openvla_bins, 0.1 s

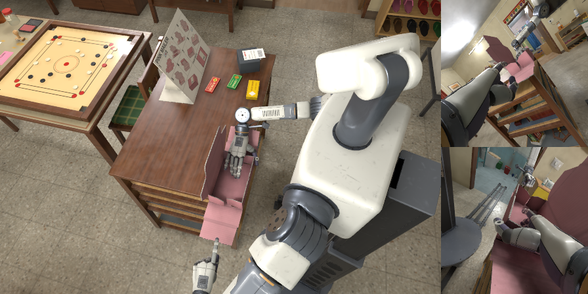R 106 76 1302, 17 71 68, -39 68 -62, 62, tips 79 57 92, 26 143 97, 4 123 124, -13 115 119, -39 123 85. L -28 428 1094, 15 -12 98, -7 99 14, 0, tips 33 -78 95, 27 -143 97, 5 -40 64, -10 -37 59, -22 -38 54. Base. Camera 1965, -7 -54 -84

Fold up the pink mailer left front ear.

128 128 128 128 128 128 123 128 128 128 128 128 128 128 128 128 128 128 128 128 128 128 128 128 128 128 128 128 0 128 128 128 128 128 128 128 128 128 128 128 128 128 128 128 128 128 128
